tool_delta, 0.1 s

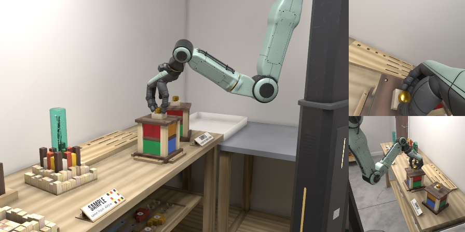R -62 289 1467, 1 100 0, -67 1 74, 31, tips 18 25 149, 32 74 149, 9 76 150, -13 51 67. Base. Camera 467, 0 21 98, 100 -1 0

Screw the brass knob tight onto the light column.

R502500499500501466517t501495500i499513501m500512500r500499506 B500500500
